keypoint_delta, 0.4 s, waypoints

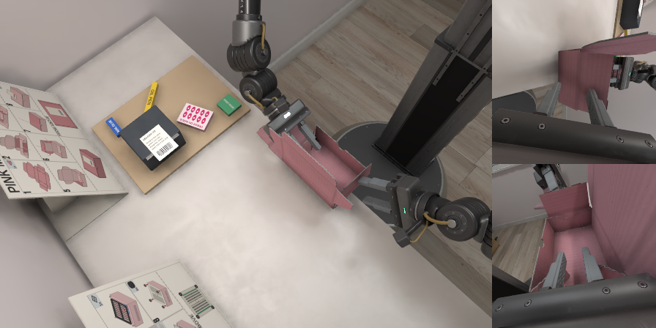R 103 818 389, 61 40 -69, -75 0 -66, 29. L 222 798 270, -63 60 48, -28 -76 59, 45. Base. Camera 864, -7 91 40, 100 7 0

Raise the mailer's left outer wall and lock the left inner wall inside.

R501501501497500496504500502 L477476556523592410550536393 B500500500
